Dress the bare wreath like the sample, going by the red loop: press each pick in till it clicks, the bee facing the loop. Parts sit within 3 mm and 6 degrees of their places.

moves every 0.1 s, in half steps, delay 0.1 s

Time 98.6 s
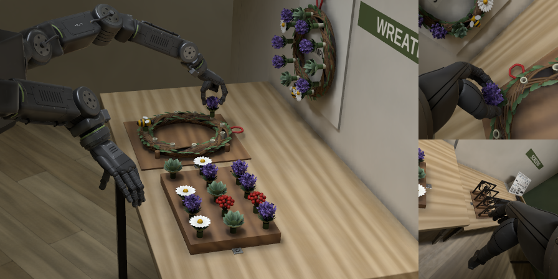C526 R462687568500600500587500450081t513490603i518589604m503590605r489590602l476588586e397616525 L513721774500600500405500469042t511491604i520438606m505437605r492464547l482465542e430648737

Lt507452481i497526491
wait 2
L497510500t503474495i499513497m501513496
L497496500t500501500i499500500m500501500
L497494500i500499500m500499500
L497492500t500501500i500499500
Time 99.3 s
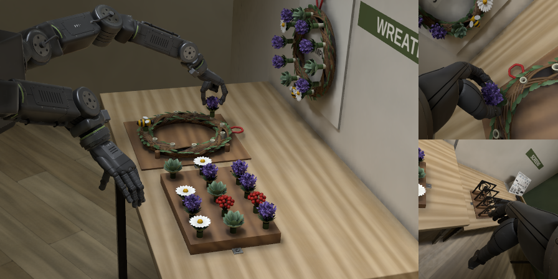C526 R462688568499600500587501450081t513490603i518589604m503590605r489590602l476588586e397616525 L513721774500600500405500469043t510492604i520437606m504436605r492464547l482465542e430649737

L494476499t500501500i500498500m500499500
L495456496t500501500i500498500m500498500
L495436496t501505500i500491500m500491500r500501503l500501503
L496424491t502505500i500489500m501489500l500501502
L493430468t502503501r500502506l501502505
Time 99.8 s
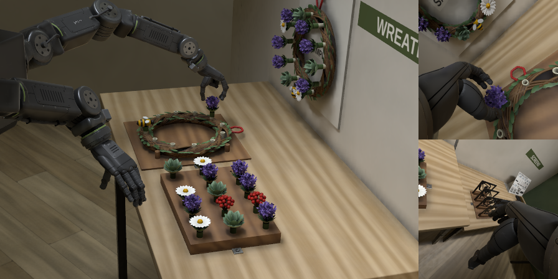C526 R463687569499600500587500450081t513490603i518589604m503590605r489590602l476588586e397616525 L513718774500600500405500469049t510495604i520434606m504434605r492464547l482465542e428644738

L492442436m501496500l500501502
L487460402500498500500t501499501m501499500r500500503l501502503
L485474376t501499500r500500502l500501502
L483488358500498500500
L482500349r500500502l500500501
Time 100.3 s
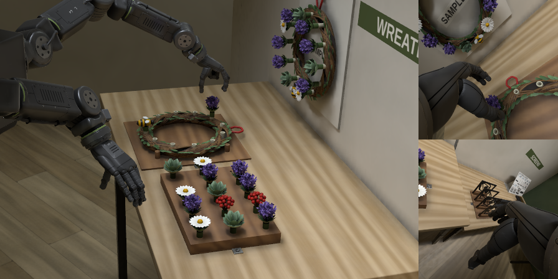C526 R463687569499600500587500450081t513490603i518589604m503590605r489590602l476588586e397616525 L512706762500600501405500468062t512498605i520424606m505424605r492466553l482468548e424629738

L481508344498498501500l500500501
L481514344
L482516346497498500500t500499500
L483516350l500499501
L482516353
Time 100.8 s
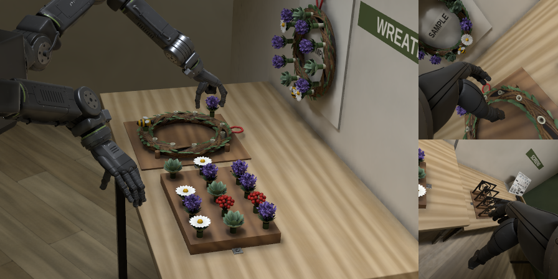C526 R463688568499600500587501450081t513490603i518589604m503590605r489590602l476588586e397616525 L509707731499600501406499466062t513498605i520424606m505424605r492466555l482468549e428617732

L482518353499498498500e522562509
L484522352
L485528354499498498500
L484536369499496498500e508716514
L483542388
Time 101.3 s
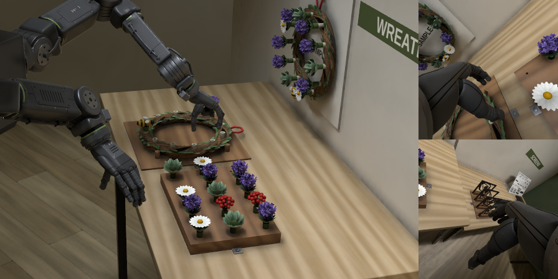C526 R463688568499600500587500450081t513490603i518589604m503590605r489590602l476588586e397616525 L507712701499600501406499466061t513497605i520424606m505424605r492466555l482467550e432632734

L488552414
L490560437
L494560462
L496552481
L495534494
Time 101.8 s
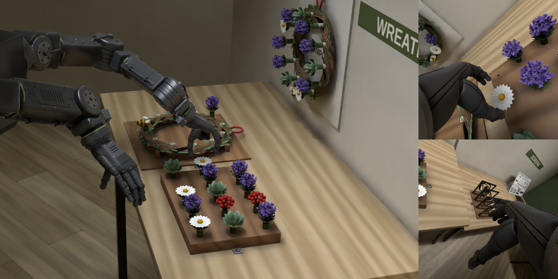C526 R463687569499600500587500450081t513490603i518589604m503590605r489590602l476588586e397616525 L505723685499600500407500464061t513497605i520424606m505424605r492466555l482467550e432668732

L496518498
hold
hold
hold
L497500500t500498500i500502500m500503500
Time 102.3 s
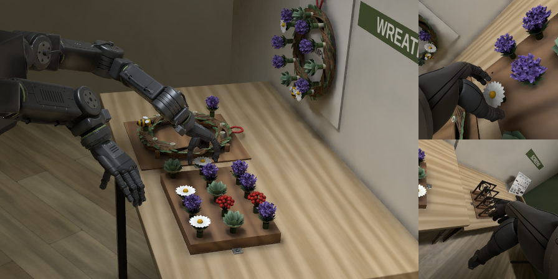C526 R463687568499600500587500450081t513490603i518589604m503590605r489590602l476588586e397616525 L505727684500600500407500464061t513497605i520424606m505424605r492466555l482467550e431672731

L498502501t500493500i500507500m500508500
Lt500489500i500511500m500512500
Lt500489500i500511500m500510500
L497500500t500502500i500504500m500502500
Lt500495500i500501500m500502499
Lt501486498i499503499m500505498r500500498l501500498
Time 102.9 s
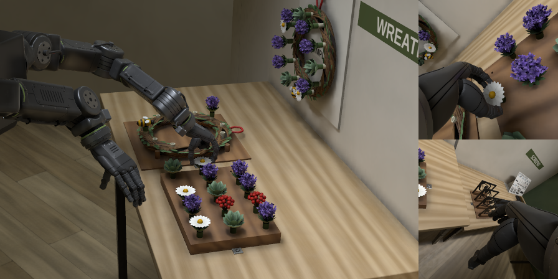C526 R463687568499600500587500450081t513490603i518589604m503590605r489590602l476588586e397616525 L505728684500600500407500464047t513492605i520433606m505433606r492466555l482467550e431672731

L497496500t501479497i499506499m500508498
L497482500t501481497i499507499r500500497
L497464500t501481497i499510499m500512498l500500498e508470507
L497444502t501482497r500500498e511448512
L497430510r500500498l500500498e511434514
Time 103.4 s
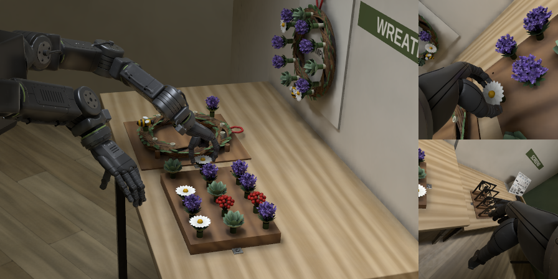C526 R463688568499600500587501450081t513490603i518589604m503590605r489590602l476588586e397616525 L505726684500600500407500464045t513489604i520432605m505432605r492466553l482467548e432671731

L495428536
L494432565m500511497r499500498l500499498
L491444594e489288516
L490450613t500481497r500500498l500499498
L488456627
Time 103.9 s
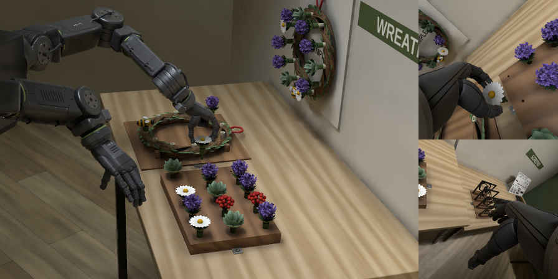C526 R463687569499600500587501450081t513490603i518589604m503590605r489590602l476588586e397616525 L505713693500600500407500464045t513490604i520433605m505433605r491466550l482466545e432645736

L488460637
L488466641m500510498r500499499l500499499
L488470641
L488474641
L488478637
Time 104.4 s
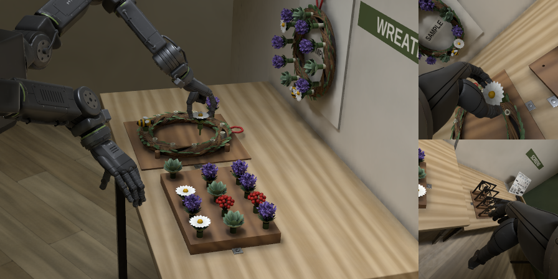C526 R463688568499600500587501450081t513490603i518589604m503590605r489590602l476588586e397615525 L503707719500600500407500464045t513490604i520433605m505433606r492465548l482465543e425616733

L490482620r500499499
L492484599e519464466
L492486586500498500500e552458439
L493486588e600456393
L496482601e614480389
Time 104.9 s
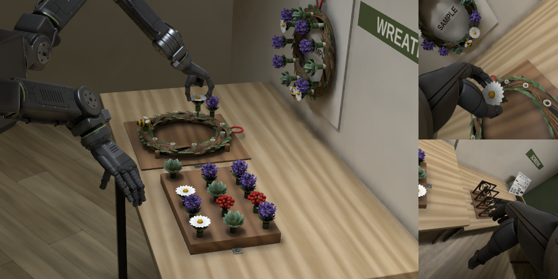C526 R463688569499600500587500450081t513490603i518589604m503590605r489590602l476588586e397616525 L500704743499600499407499464045t513490604i520433605m505433606r492464547l482465543e426607727

L495482614502502499500e601516422
L492486623e568548471
L489496628
L486516625
L488538607
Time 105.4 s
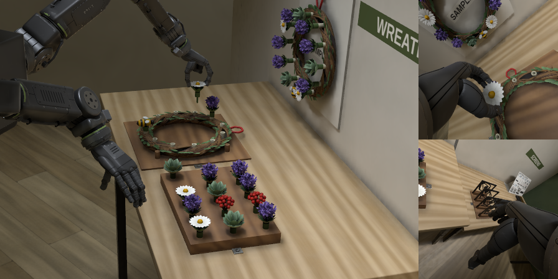C526 R463688568499600500587501450081t513490603i518589604m503590605r489590602l476588586e397615525 L500701764500600500407500464045t513490604i520433605m505433606r492464547l482465543e443610715

L490562580
L493572550
L493568528
L494550512
L495528504
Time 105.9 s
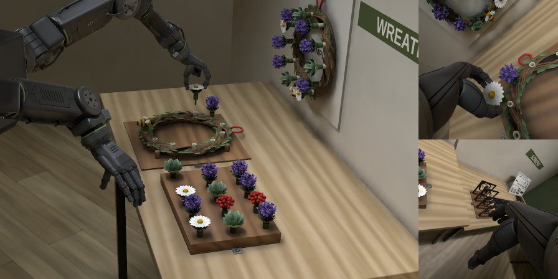C526 R463688568499600500587501450081t513490603i518589604m503590605r489590602l476588586e397616525 L498712782499600500407499464045t513490604i520433605m505433606r492464547l482465543e443626724

hold
hold
hold
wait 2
L496498498
hold
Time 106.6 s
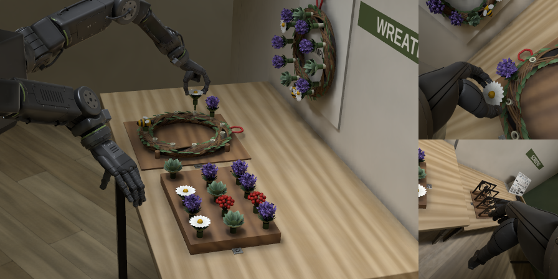C526 R463688568499600500587501450081t513490603i518589604m503590605r489590602l476588586e397616525 L498716783500600500407500464045t513490604i520433605m505433606r492464547l482465543e443629726

L495498496
hold
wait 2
L497504500
L498510501
L498518501
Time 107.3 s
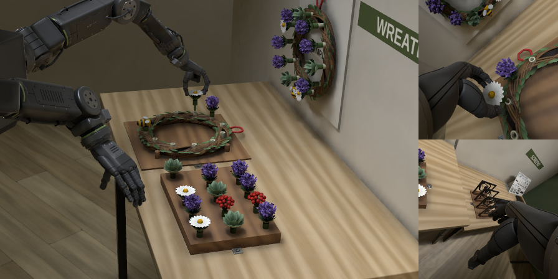C526 R463687568499600500587501450081t513490603i518589604m503590605r489590602l476588586e397616525 L498716783500600500407500464045t513490604i520433605m505433606r492464547l482465543e442629726

L498522501
L497526500
L496524498
L496520498
L496514498
